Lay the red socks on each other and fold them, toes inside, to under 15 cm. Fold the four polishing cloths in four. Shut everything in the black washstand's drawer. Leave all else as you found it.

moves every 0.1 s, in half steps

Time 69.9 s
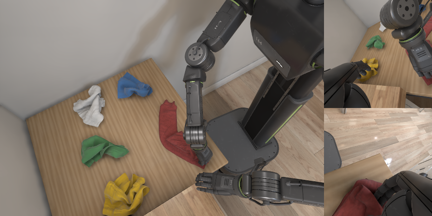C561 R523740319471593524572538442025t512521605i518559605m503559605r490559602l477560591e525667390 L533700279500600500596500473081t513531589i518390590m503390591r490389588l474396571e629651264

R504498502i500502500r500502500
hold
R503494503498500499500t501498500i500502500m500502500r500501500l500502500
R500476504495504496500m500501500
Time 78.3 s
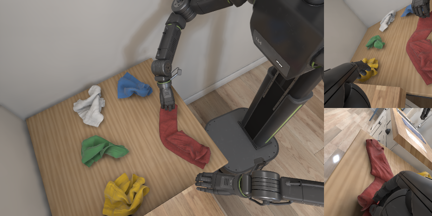C561 R493732375499600502519503402000t514537602i517549605m503546605r490543602l477545591e514665461 L533700280500600500596500473081t513531589i518390590m503390591r490389588l474396571e629652264

R517462464506484500500
R519462460506484500500m500496498
R519462458506482500500i500488496
R519462458506482502500l500499500
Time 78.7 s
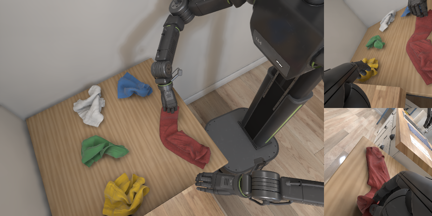C561 R496726370499600505527506404000t514538602i517550605m503546605r490543602l477545591e511664456 L533700280500600500596500473081t513531589i518390590m503390591r490389588l474396571e629651264

R522462457506480502500
R522468457506482502500
R523476455506482502500r500499500
R523482455507482503500
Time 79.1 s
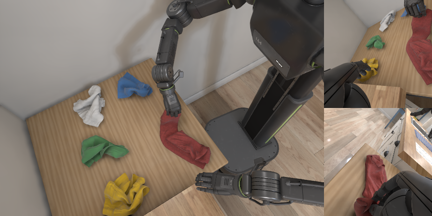C561 R499721362497600509538509408000t514538602i518549606m503546605r490543602l477544591e509663449 L533700280500600500596500473081t513531589i518390590m503390591r490389588l474396571e629651264

R523484455507482505500
R524484453507482505500
R524484453507484505500
R524484453507484503500e489488437
